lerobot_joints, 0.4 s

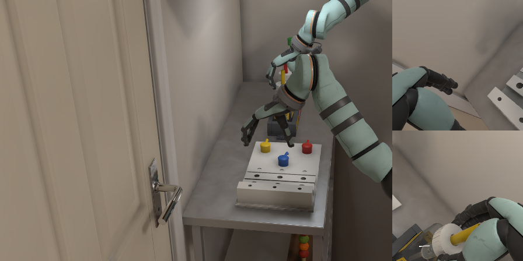R joints 84 51 -92 89 73 -52 74, 580 -144 148, -1 0 -100, 97 23 -1, 35, tips 12 16 104, 20 64 105, 5 63 105. L joints 28 27 2 115 66 -128 64, 491 293 190, 0 1 -100, -100 -9 0, 81, tips 13 10 103, 18 -89 104, 3 -89 105. Torso joints 337. Base. Camera 121 1466 828, 38 -81 -44, -92 -39 -7
{"right_j1.pos": 84.0, "right_j2.pos": 50.9, "right_j3.pos": -92.1, "right_j4.pos": 89.4, "right_j5.pos": 73.2, "right_j6.pos": -52.2, "right_j7.pos": 74.2, "right_grip.pos": 44, "right_thumb_x.pos": 12.1, "right_thumb_y.pos": 15.7, "right_thumb_z.pos": 104.2, "right_index_x.pos": 19.8, "right_index_y.pos": 64.0, "right_index_z.pos": 105.0, "right_middle_x.pos": 4.8, "right_middle_y.pos": 63.0, "right_middle_z.pos": 104.6, "left_j1.pos": 27.6, "left_j2.pos": 26.8, "left_j3.pos": 2.2, "left_j4.pos": 114.8, "left_j5.pos": 65.9, "left_j6.pos": -127.6, "left_j7.pos": 64.5, "left_grip.pos": 100, "left_thumb_x.pos": 12.8, "left_thumb_y.pos": 10.3, "left_thumb_z.pos": 103.3, "left_index_x.pos": 17.8, "left_index_y.pos": -89.0, "left_index_z.pos": 104.3, "left_middle_x.pos": 3.4, "left_middle_y.pos": -89.5, "left_middle_z.pos": 105.3, "t1.pos": 337.4, "forward.pos": 0.0, "left.pos": 0.0, "turn_left.pos": 0.0}

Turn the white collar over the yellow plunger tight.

{"right_j1.pos": 85.9, "right_j2.pos": 45.9, "right_j3.pos": -93.0, "right_j4.pos": 89.2, "right_j5.pos": 72.6, "right_j6.pos": -72.2, "right_j7.pos": 108.0, "right_grip.pos": 26, "right_thumb_x.pos": 14.1, "right_thumb_y.pos": 30.1, "right_thumb_z.pos": 101.7, "right_index_x.pos": 19.0, "right_index_y.pos": 56.0, "right_index_z.pos": 104.0, "right_middle_x.pos": 4.6, "right_middle_y.pos": 55.5, "right_middle_z.pos": 102.7, "left_j1.pos": 27.6, "left_j2.pos": 26.8, "left_j3.pos": 2.1, "left_j4.pos": 114.9, "left_j5.pos": 65.9, "left_j6.pos": -127.7, "left_j7.pos": 64.6, "left_grip.pos": 100, "left_thumb_x.pos": 12.8, "left_thumb_y.pos": 10.3, "left_thumb_z.pos": 103.3, "left_index_x.pos": 17.8, "left_index_y.pos": -89.0, "left_index_z.pos": 104.3, "left_middle_x.pos": 3.4, "left_middle_y.pos": -89.5, "left_middle_z.pos": 105.3, "t1.pos": 337.4, "forward.pos": 0.0, "left.pos": 0.0, "turn_left.pos": 0.0}
